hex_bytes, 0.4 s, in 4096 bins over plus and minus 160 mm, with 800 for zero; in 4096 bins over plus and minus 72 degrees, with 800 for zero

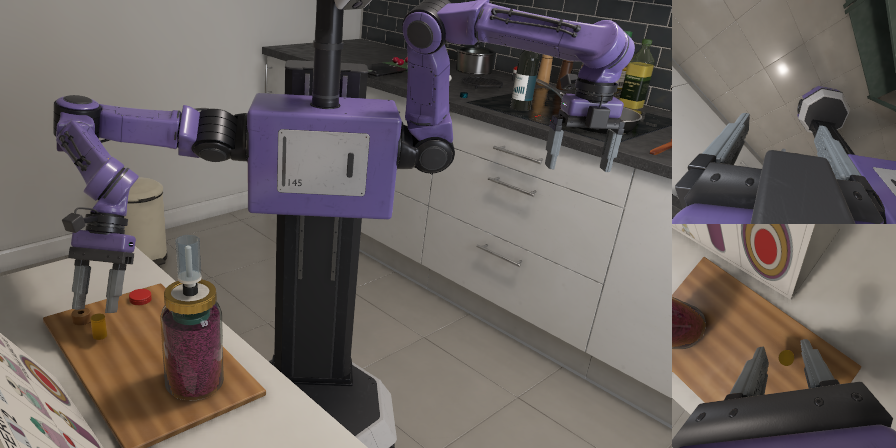R -378 606 927, -6 87 -49, -99 0 10, 47. L 474 373 1124, 0 100 0, -100 0 -1, 94. Base. Camera 687, 2 42 91, 100 -6 0

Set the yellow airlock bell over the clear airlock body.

7F7800811800800800803800800800800800800000800800800
